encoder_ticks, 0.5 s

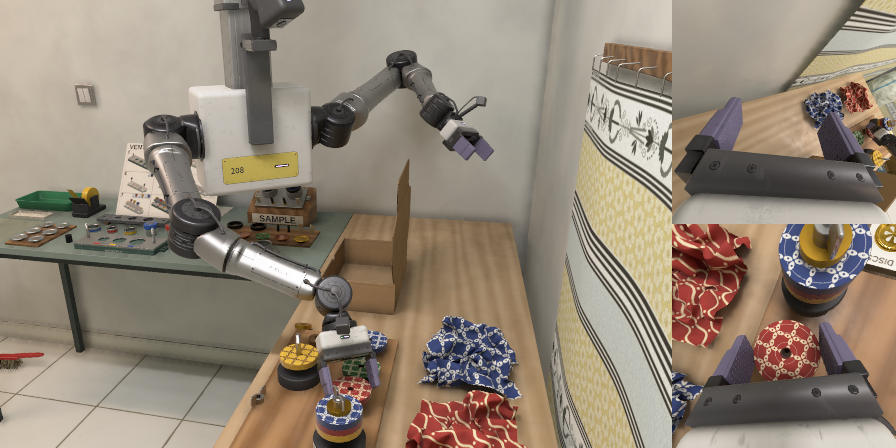R joints 71 4 -100 55 34 -56 -98, 713 -7 69, 68 -7 -73, -10 -100 0, 79. L joints 56 129 -63 142 46 -35 -95, 318 531 382, 79 26 -55, 43 -88 20, 94. Torso joints 376. Base. Camera 1503 -349 706, -87 35 -34, 37 93 -1
2860,2088,910,2675,2436,1411,938,79,2682,3515,1327,3663,2575,1650,962,94,376,0,0,2048

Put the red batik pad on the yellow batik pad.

2952,2258,920,3023,2468,1326,921,71,2682,3516,1326,3664,2575,1650,962,94,376,0,0,2048
